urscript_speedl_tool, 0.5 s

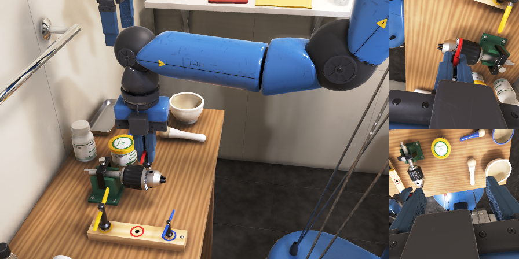R -160 304 793, 0 100 0, 15 0 99, 94. L -98 484 597, 0 100 0, -100 0 9, 9. Camera 627, 0 58 81, 100 0 0

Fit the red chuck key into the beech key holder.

speedl(in_tool([0.000, 0.000, 0.000, 0.00, 0.00, 0.00]), a=5) # right
rq_move(0) # right
speedl(in_tool([0.173, 0.016, 0.054, 0.00, 0.00, 0.00]), a=5) # left
rq_move(254) # left
